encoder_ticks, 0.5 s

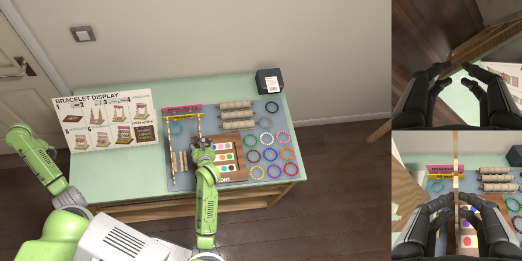R joints -16 -35 82 68 30 -78 102, 585 -22 172, 69 33 -64, 43 -90 1, 3, tips 19 -10 146, 18 9 146, -18 9 147, -18 -10 146. L joints 59 0 74 41 114 155 -133, 320 594 125, 0 0 -100, 99 -15 0, 18, tips 18 17 146, 18 -17 147, -18 -17 147, -18 17 147. Torso joints 673. Base. Camera 69 -162 1474, 40 13 -91, 32 -95 1
1869,1653,2985,2822,2390,1157,3209,3,19,-10,146,18,9,146,-18,9,147,-18,-10,146,2717,2045,2894,2517,3349,3807,531,18,18,17,146,18,-17,147,-18,-17,147,-18,17,147,673,0,0,2048

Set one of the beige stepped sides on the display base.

1870,1653,2983,2822,2390,1159,3207,18,19,-18,146,18,18,146,-18,19,146,-18,-19,145,2717,2045,2895,2516,3349,3807,530,18,18,17,146,18,-17,147,-18,-17,147,-18,17,147,672,0,0,2048
